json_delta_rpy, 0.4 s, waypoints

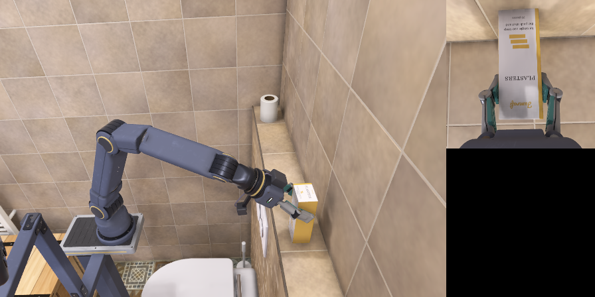R 693 -175 108, 82 1 -57, -1 100 0, 58. Camera 525 -668 657, -3 80 -60, 100 0 -5

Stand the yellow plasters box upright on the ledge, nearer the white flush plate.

{"arm": {"position": {"x": -0.1, "y": 0.1, "z": 0.2}, "rotation": {"roll": 0.0, "pitch": 0.1, "yaw": 0.0}, "grip": 1.00}}
